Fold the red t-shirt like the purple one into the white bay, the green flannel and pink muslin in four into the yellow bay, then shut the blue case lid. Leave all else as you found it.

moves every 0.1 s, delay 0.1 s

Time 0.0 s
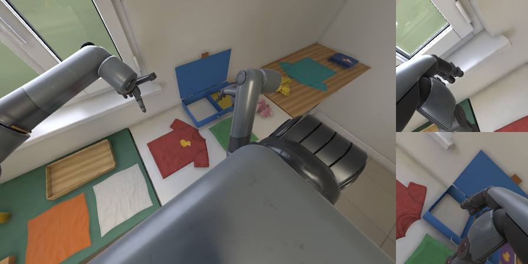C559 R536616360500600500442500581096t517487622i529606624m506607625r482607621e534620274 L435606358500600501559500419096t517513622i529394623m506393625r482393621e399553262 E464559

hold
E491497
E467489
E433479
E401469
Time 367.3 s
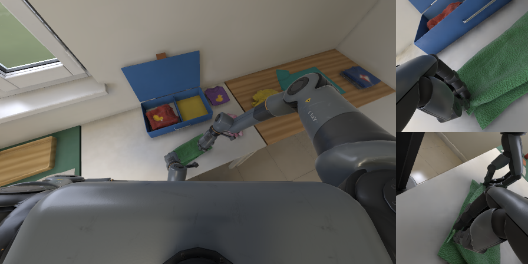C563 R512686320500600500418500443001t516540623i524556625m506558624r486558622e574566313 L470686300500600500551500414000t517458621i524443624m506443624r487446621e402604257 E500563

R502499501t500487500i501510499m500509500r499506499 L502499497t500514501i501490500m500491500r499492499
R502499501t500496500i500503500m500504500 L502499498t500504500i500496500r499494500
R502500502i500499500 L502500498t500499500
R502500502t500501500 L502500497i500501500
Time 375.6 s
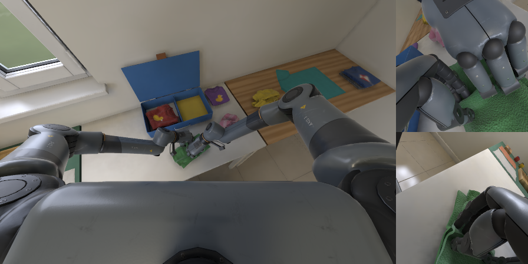C563 R496687312491599507416496447014t516529624i525560625m506559625r486557621e573573312 L486687329504600499415503447016t517476624i524444625m506441625r487447621e400584288 E500563

Ri499493499m500494499r500495500 Li499506499m500505500
Ri499493499m500494499r500495500 Li499507498
Ri499493499m500494499r500494500 Lt501486498i499508497m500504498
Ri500495499m500494499 Lt502474493i499514494m500507496
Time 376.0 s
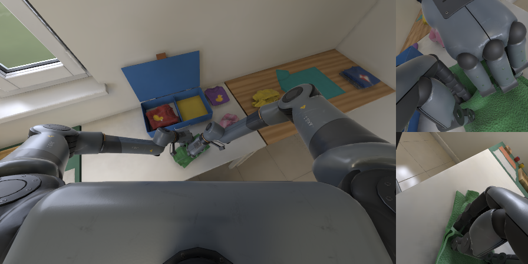C563 R496687312491599507416496447009t516529624i524556625m506554625r487553621e573573312 L486687329505600499415503447014t517477624i524448625m506444625r487453621e400584288 E500563

Rt501511498i500494498m500497499 Lt503465488i498519491m500510495
Rt503524493i499488495m500495497r500497499 Lt502469488
Rt504534487i499482492m500491495 Lt502470488i498519491m500510496
Rt505535485i498481491m500490494 Lt502470488
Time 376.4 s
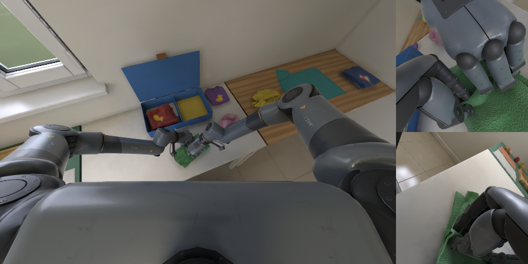C563 R495687312491599507416496446006t516530624i524553625m506552625r487550622e573573312 L486687329505600499415503447005t518469623i524450625m506446624r487453621e400584288 E500563

Li498520491m500510496
Rt505533486 Lt502469488m500511496
Rt505533486m500489494r500494497
Ri498480491 Lt502467487m500512495
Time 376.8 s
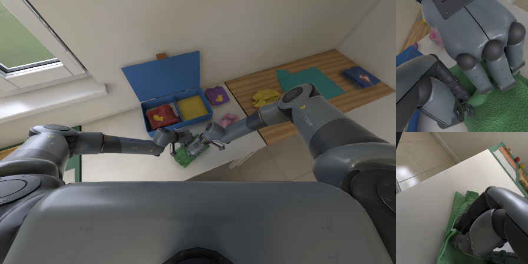C563 R495687312491599507416496446003t515532624i524553625m506552625r487550622e573573312 L486687329505600499415504447004t518470623i524451625m506447625r487453621e400584288 E500563

Rt505533486
hold
hold
R502504501500500500500t505534485 Lt503466486
Rm500488494
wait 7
R502499501 L498500500
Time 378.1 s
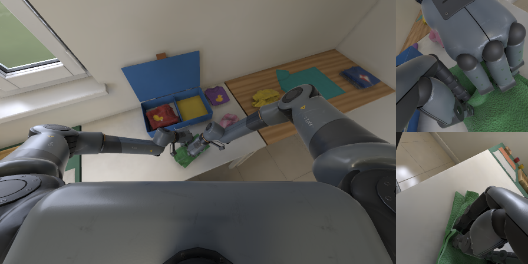C563 R495687312490599506416495446003t515532624i524552625m506552625r487549621e573573312 L486687329505600499415503447004t518470624i524451625m506447625r487453621e400584288 E500563

R501493501501500499500 L498495500
R501487500502500498500 L498487501499500501500i498520490e497483511
R501481500502501498500 L498481501499500502500m500512494
R501478499501501498500 L499478501
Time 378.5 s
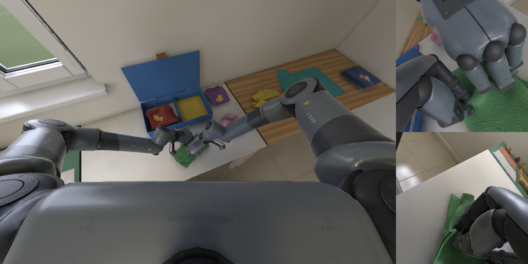C563 R496682312492599508416498446003t515533624i524552625m506551625r487548621e573569312 L486682328504600498415502447004t518469624i524450625m506448625r487453621e400581289 E500563

R501478499502501498500 L499478500499500501500
R500478499502500498500 L498478501499500502500
R500478499501500498500 L499478501
R501478500501501499500 L499478502
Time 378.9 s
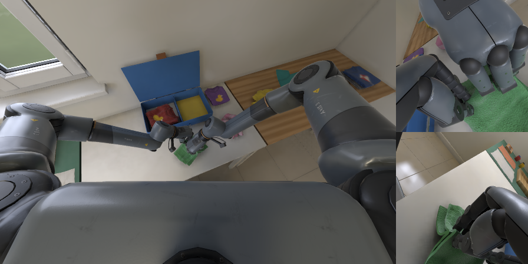C563 R496673312495599511416502446003t515532624i524552625m506551625r487548621e574559315 L486673328502600497415500447003t518469624i524450625m506448625r487453621e398571295 E500563

R501478500501501499500i498480491 L499478502501500500500
R501479501501501499500 L499478502501501500500
R501479501 L499478502501501500500
R501479501501501500500 L500478502
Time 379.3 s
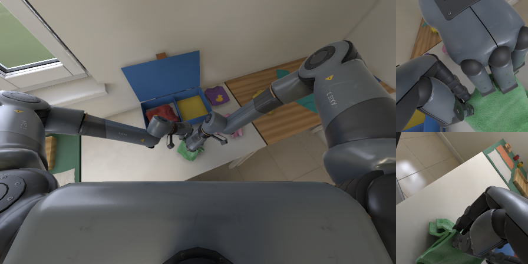C563 R496663312496599513415504448003t515532624i524552625m506551625r487548621e574549317 L486663329502600498415501448003t518469624i524450625m506448625r487453621e396563296 E500563

R501478502501501499500 L500478503501500499500
R502478502501501499500 L500478503501501499500
R502479502 L500479503501501500500
R501483501501501500500t506535485 L500483503
